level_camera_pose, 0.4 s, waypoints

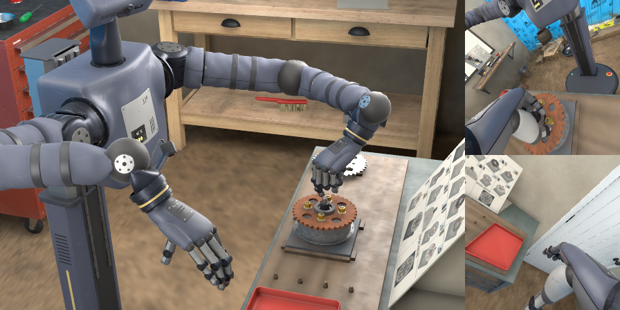R -88 721 933, 0 100 0, 91 0 -42, 96, tips 15 -12 123, 21 106 124, 4 106 125, -13 107 122, -28 104 102. L 193 846 1371, 0 100 0, 92 0 40, 10, tips 15 -29 124, 15 -64 125, 6 -44 75, -10 -40 66, -21 -39 59. Base. Camera 1826, -2 48 88, 100 4 0
R478680483500600500591500458096t500500500i500500500m500500500r500500500l500500500 L548711593500600500592500540010t500500500i500500500m500500500r500500500l500500500 B500500500

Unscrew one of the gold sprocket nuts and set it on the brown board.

L548713593500600500591500541010l501500501
